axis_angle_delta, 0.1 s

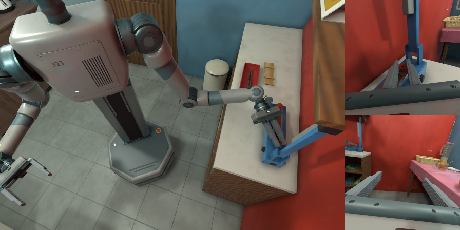R 323 -403 77, 74 67 -7, 67 -74 0, 128. L 498 703 90, 96 0 -28, 0 -100 0, 23. Base. Camera 648 173 841, -53 12 -84, 31 95 -6

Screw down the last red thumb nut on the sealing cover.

left position: -0.1 0.0 0.0; rotation: 0.04 0.05 -1.00 3.0; gripper: 0.0
base: 0.0 0.0 0.0
